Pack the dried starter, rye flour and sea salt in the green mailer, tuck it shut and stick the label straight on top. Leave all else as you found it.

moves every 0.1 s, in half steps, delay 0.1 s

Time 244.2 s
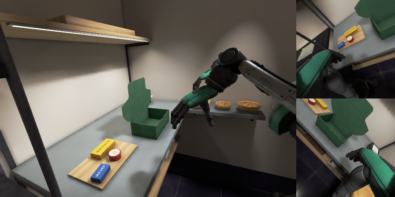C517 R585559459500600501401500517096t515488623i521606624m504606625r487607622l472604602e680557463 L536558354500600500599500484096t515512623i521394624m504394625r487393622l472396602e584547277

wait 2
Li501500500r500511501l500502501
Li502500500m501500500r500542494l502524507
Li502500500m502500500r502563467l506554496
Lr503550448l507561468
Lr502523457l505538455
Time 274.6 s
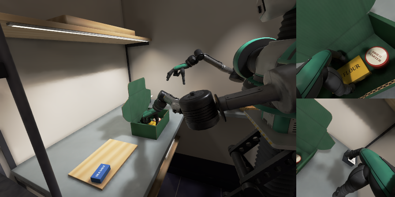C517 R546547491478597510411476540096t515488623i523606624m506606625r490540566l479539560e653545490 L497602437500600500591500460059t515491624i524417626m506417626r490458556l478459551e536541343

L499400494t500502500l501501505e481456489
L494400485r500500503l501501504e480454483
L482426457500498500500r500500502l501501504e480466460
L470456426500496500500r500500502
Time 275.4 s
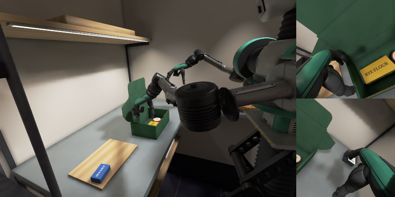C517 R546547491478597510411476540096t515488623i523606624m506606625r490540566l479539560e653545490 L489577417499600500593501462070t515496624i524411626m506411626r490460565l479461559e529531324

L458502402500496500500
L457504403
L451508404498496499500
L446512408
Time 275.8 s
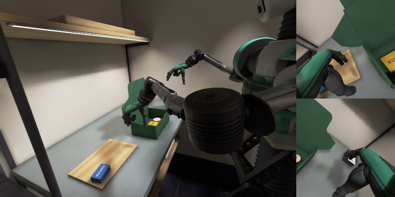C517 R546547491478597510411476540096t515488623i523606624m506606625r490540566l479539560e653545490 L480578396499600500593501464070t515496624i524411626m506411626r490460566l478461560e530531305

L441516412500496500500e515496449
L438518416500494500500e514496458
L434518418500494500500e511496468
L434522418500496500500
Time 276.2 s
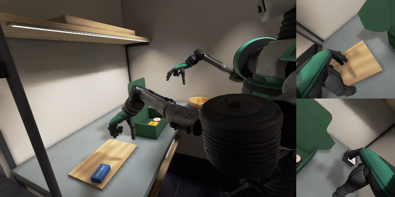C517 R546547491478597510411476540096t515488623i523606624m506606625r490540566l479539560e653545490 L468581376500600500595500468070t515496624i524411626m506411626r490460566l478461560e533530294

L432520420500496500500
L438522426500496500500
L450518440500496503500
L464512458
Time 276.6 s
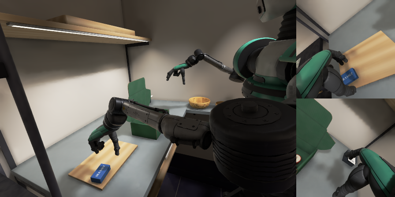C517 R546547491478597510411476540096t515488623i523606624m506606625r490540566l479539560e653545490 L454586359501600500596499470070t515496624i524411626m506411626r490460566l478461560e535531290

L481504479
L495500494
hold
hold
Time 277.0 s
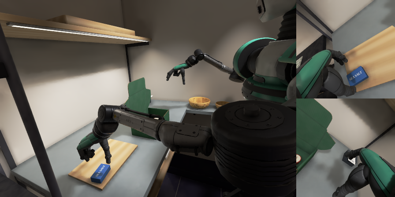C517 R546547491478597510411476540096t515488623i523606624m506606625r490540566l479539560e653545490 L449587354500600500596500471070t515496624i524411626m506411626r490460566l478461560e536532290

hold
hold
L500500500
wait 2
L503522500500496500500t500497500i500502500m500503500
L504542501500494500500t500495500i500505500m500505500
L503552500m500505500
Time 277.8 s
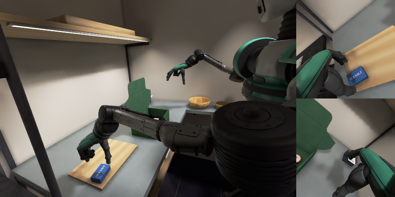C517 R546547491478597510411476540096t515488623i523606624m506606625r490540566l479539560e653545490 L449589354499600500596501472069t515495624i524411625m506412626r490460566l478461560e536533290

L502548501500498500500t500496500i500505500m500504500
L502544501t500497500i500501500
L500536500500498500500t500492500i499503500m500504499r500499498l501500498e498508509
L500522500t500499500i500501500m500501500r500499500l501500500
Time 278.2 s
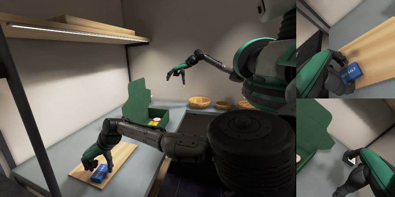C517 R546547491478597510411476540096t515488623i523606624m506606625r490540566l479539560e653545490 L449600354500600500597500475058t515490624i524417626m506417626r490460566l478461560e536537292

Lr500500501
Ll500500501
Lm500499500
Lt500497500i500503500m500503500
L501500498t500495500i500505500m500505500
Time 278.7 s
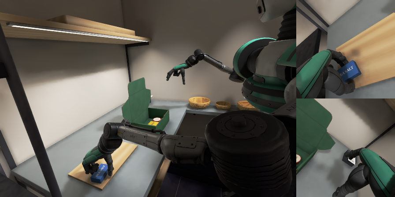C517 R546547491478597510411476540096t515488623i523606624m506606625r490540566l479539560e653545490 L449603354500600500597500475056t515489624i524418626m506418625r490460566l479461560e536537293

L501502498i500505500m500505500
L500502500t500496500i500505500m500505500
Lt500496500i500505500m500505500
Lt500496500i500506500m500505500
